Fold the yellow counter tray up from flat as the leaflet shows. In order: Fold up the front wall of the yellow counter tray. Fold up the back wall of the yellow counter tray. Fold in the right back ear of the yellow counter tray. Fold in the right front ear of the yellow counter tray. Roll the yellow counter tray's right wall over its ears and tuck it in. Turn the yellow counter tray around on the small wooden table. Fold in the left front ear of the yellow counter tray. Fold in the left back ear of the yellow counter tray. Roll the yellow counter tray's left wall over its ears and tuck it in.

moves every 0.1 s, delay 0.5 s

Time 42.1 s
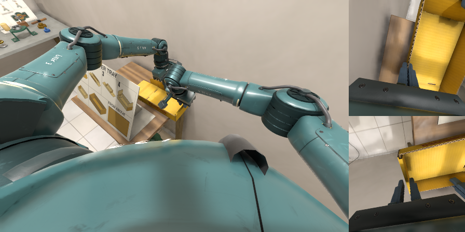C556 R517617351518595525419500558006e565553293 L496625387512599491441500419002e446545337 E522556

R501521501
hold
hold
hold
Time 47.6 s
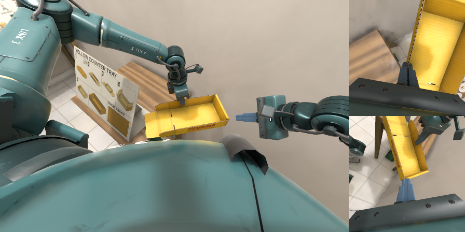C556 R559591314460577550491443581000e633554232 L514611348515599503526499403002e437526336 E522556

L496500487500481501500
L496499487500481501500e501497500
L497499487499482500500e502497500
L498500488499482500500
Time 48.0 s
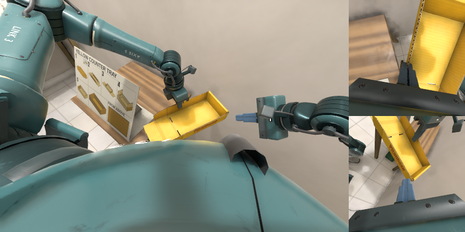C556 R559591314460577550491443581000e633554232 L510611343514599507550499414002e435525335 E522556

L498500489500482500500
L498500489500482500500
L498500489500481500500
L499500489500481501500
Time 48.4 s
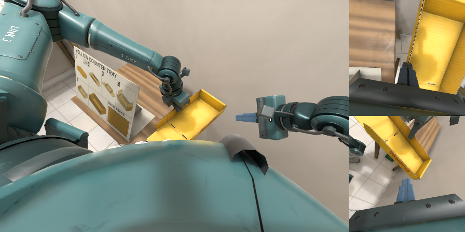C556 R559591314460577550491443582000e633554232 L509611338511599511572499431002e435524335 E522556

L499500490500482501500e507500502
L499500492499482500500e507501501
L499500494499481500500e506501501
L499500496500481500500
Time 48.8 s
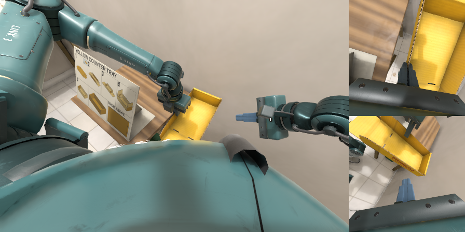C556 R559591314460577550491443581000e633554232 L508611333509599513588499453002e436525335 E522556

L498500499500482500500
R500499500500500501500 L497501501500482500500
R500500501 L495501503500482500500
R499502502501501502500 L495501504500482500500
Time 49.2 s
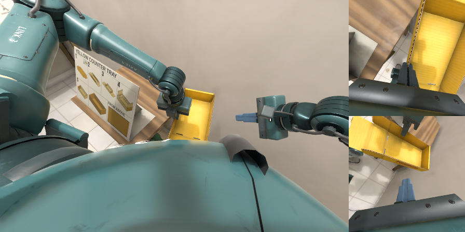C556 R559591314460577550491443581000e633554232 L507612329504599515598499479002e439526336 E522556

R498503504501502503500 L494502505500482501500
R497504506501503503500 L493502507500482501500e497499500
R495506509500502503500 L491503512500481500500
R494508510500502503500 L489504518500481500500
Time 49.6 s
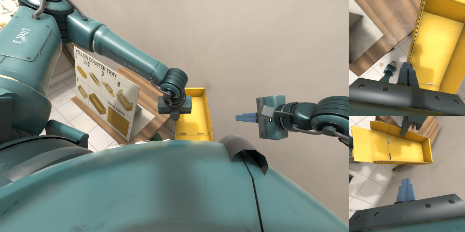C556 R559591314459577550492443582000e633554232 L506612329500599516600499507002e439527336 E522556

R493509512501502503500 L489507521500482500500
R493509514501502503500 L490508523500482500500
R493510515501502503500 L493510525500482500500
R492511516501502503500 L495514525501483501500
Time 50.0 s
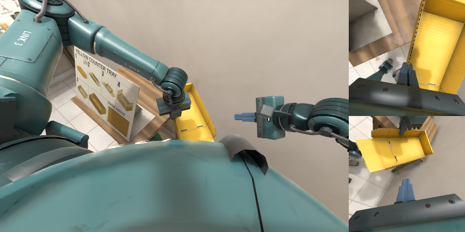C556 R558592316458574552496441581000e632557233 L503612332496599515594499533002e437528336 E522556

R491511517501502503500 L496517520501486501500
R491511517501502503500 L496519512500490500500
R492512517501502503500 L497518506500495499500
R492511516500502503500 L499515502501498500500e505505501
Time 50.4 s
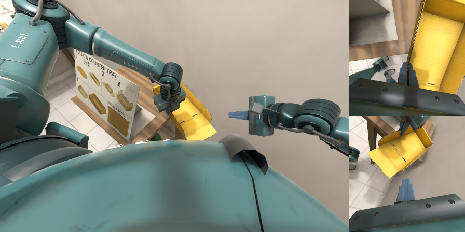C556 R555596322456572553501441581000e629561237 L499615341492599513581499558002e434531335 E522556

R495507509 L500509501501499500500
hold
R500500500 L500501499
hold
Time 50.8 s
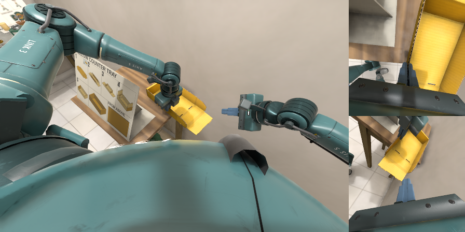C556 R552601329454569556506440580000e626566242 L497623348490599511569499572002e436536335 E522556

R500500501
R499502503501500500500 L500502499
R499504506501500499500 L500504499
R499505507501500498500
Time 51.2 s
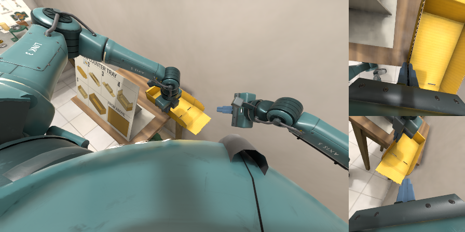C556 R550603332453568556508440580000e624567244 L497626349489599512568498573002e437536336 E522556

R499505508 L500503499498500499518
R498506508501500499500 L500500499
R498506508501500498500 L500495499498501499500
R498505507 L501482500
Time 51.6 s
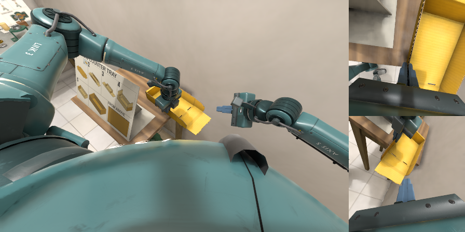C556 R550604334454568557508440579000e623568245 L497626349489599513568498573002e437536336 E522556

R498504507501500499500 L501471501499502499500
R499505507501500498500 L500476507498501499500
R499505507 L497489515497501498480
R498505508501501499500 L495497528497501498500
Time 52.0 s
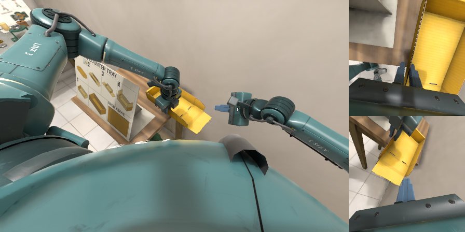C556 R549607337455569558506438578000e621569247 L497625348490599511568499573020e437535335 E522556

R498505507501500499500 L494498538498501498500
R499505507501500498500 L496500540497501498500
R499505507501500498500 L499503538497501498500
R498505507 L503509536496500499500
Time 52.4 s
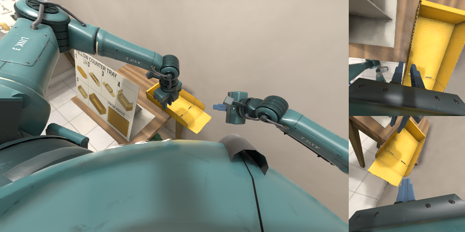C556 R549609340457569558505437578000e619570250 L497616351492599508570500572017e433532335 E522556

R498506507501500498500 L505515535495500500500
R498505507 L506520528495500500500
R499505507501500499500 L505523520496500500500
R498505507501500499500 L503524511498500500500
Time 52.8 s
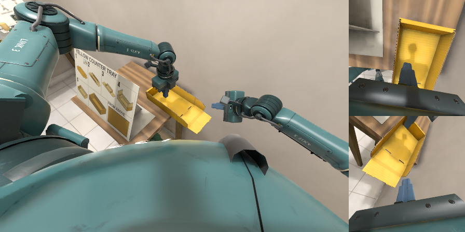C556 R548611343459569559504436577000e618571252 L495616367495600504571501570000e435534335 E522556

R498505507501500498500 L501524503
R498505507 L499522500
R499504507501500499500 L499518500
L500513500
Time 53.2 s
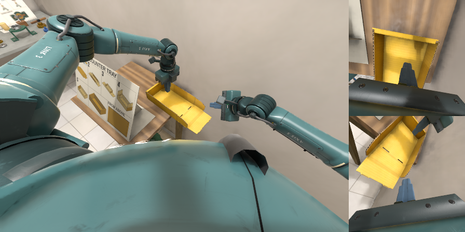C556 R547613346460569560502435576000e615572254 L497624379496600495571506570000e446541337 E522556

R500501501500500499500 L500513499500500500500
hold
L500513499
hold
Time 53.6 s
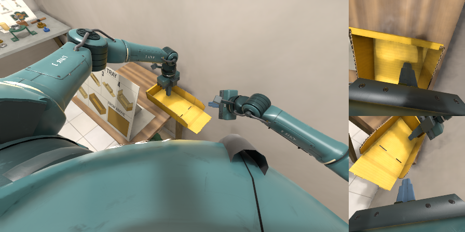C556 R546615349461569561501434575000e613573256 L498632380496600495571507570000e450547336 E522556

hold
hold
hold
R501501503
hold
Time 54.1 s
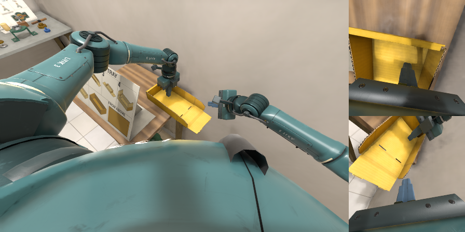C556 R546615350462569561500434575000e613573257 L498632381496600495571506570000e450547337 E522556

R500501503
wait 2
R499507512499500498500
R497512522499500496500
R494517525499499495500
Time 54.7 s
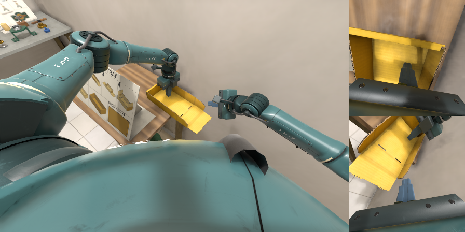C556 R547615350462569561501434575000e613573257 L498632381496600495571506570000e450547337 E522556

R492521522499499496500
R491522513499499498500
R490520504498500499500
R487515493496502501500
R482508485495504503500
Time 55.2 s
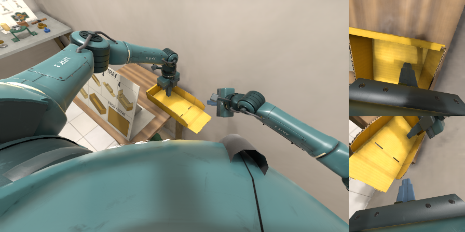C556 R546618356464571561498434576000e608573263 L498632381496600495571506570000e450547337 E522556

R478504486495506505500
R476503491494508506500
R476502499493511507500
R477502505492513509500
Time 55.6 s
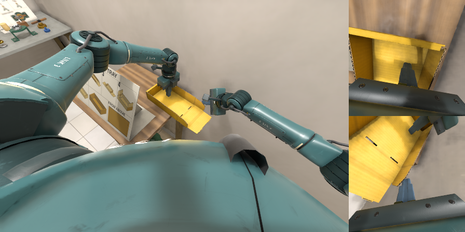C556 R542626360466574559496436577000e602576266 L498632381496600495571506571000e450547337 E522556

R479503509493514510500
R482503511494514509500
R486503514494515509500
R489502518495516509500
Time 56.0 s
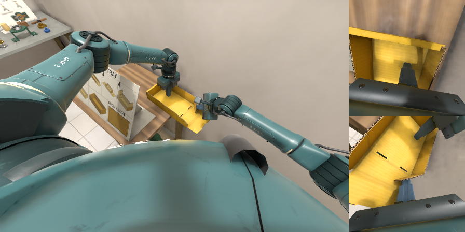C556 R532627354466576556508443582000e597580266 L498632381496600495571506571000e450547337 E522556

R493503521495515509500
R496503522495515509500
R499503519496513507500
R500501513496511506500
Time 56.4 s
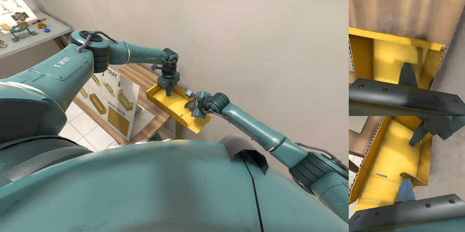C556 R524628358468576556533454582000e587584269 L498632381496600495571506571000e450547337 E522556

R502489503495506507500
R501475493494501508500
R500469483493498509500
R498472475492498509500
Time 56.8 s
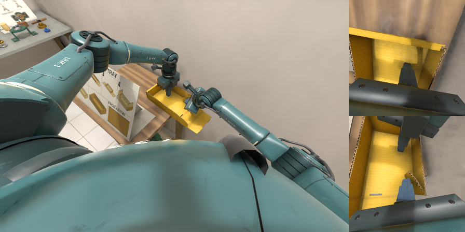C556 R521629366470576557556466575000e579584273 L498632381496600495571506571000e450547337 E522556

R495483466492498507500
R491494458493497506500
R487500452493496505500
R485502449493497505500
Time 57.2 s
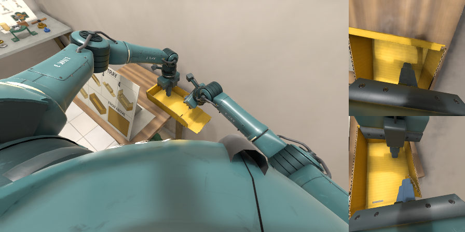C556 R521621365465577553564478574000e582583273 L498632381496600495571506571000e450547337 E522556

R484508450495498504500
R484517455497498502500
R488527474
R495531495
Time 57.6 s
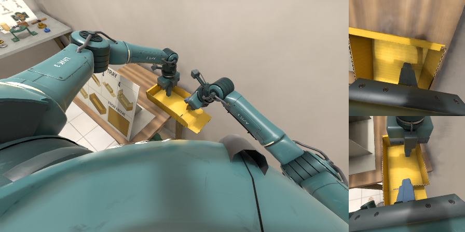C556 R518615349456578544563492577000e589586266 L498632381496600495571506571000e450547337 E522556

R507526507499500499500
R518516512498500499500
R521508519499498499500
R516503524499496500500
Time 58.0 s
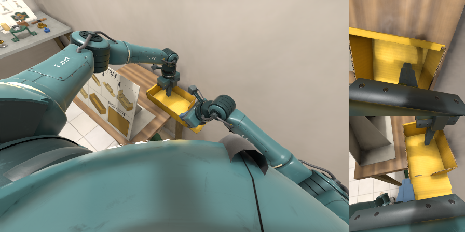C556 R512619329451578538561499579000e591592256 L498632381496600495571506571000e450547337 E522556

R509501528499494499500
R500500530500493499500
R491501529500492500500
R485503525500492500500
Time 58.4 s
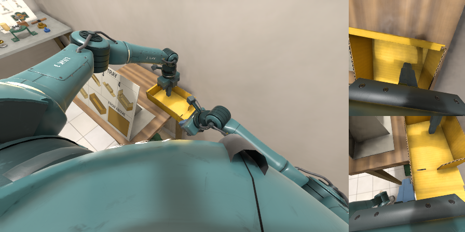C556 R516628332452579537561500579000e592592256 L498632381496600495571506571000e450547337 E522556

R479503519500492500500
R474503513500492500500
R475503507500493500500
R479502501500495500500
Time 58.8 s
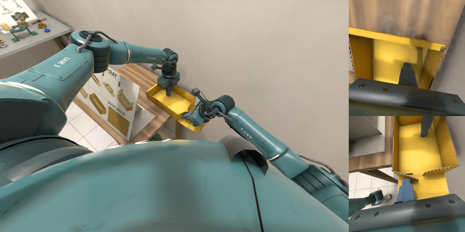C556 R518628343449580532553500585000e588587266 L498632381496600495571506571000e450547337 E522556

R489497500501503502500
R500489502502511503500
R509480504502516504500
R512474503502517505500
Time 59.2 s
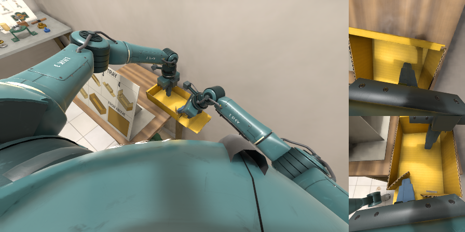C556 R509629350446580526542500591000e578583273 L498632381496600495571506571000e450547337 E522556

R514478498503514506500
R516485491505509507540
R525491479506504509540
R532495470507500510540
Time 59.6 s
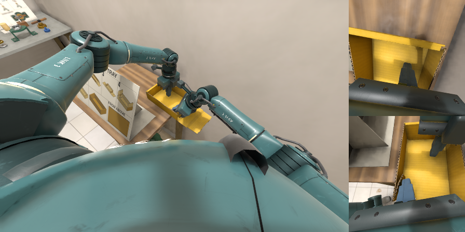C556 R505625350446578531549499587000e580584271 L498632381496600495571506571000e450547337 E522556

R536499468508498510540
R537503471508496510500
R540513480506495509500e531497458
R544522489505496508500e523496466
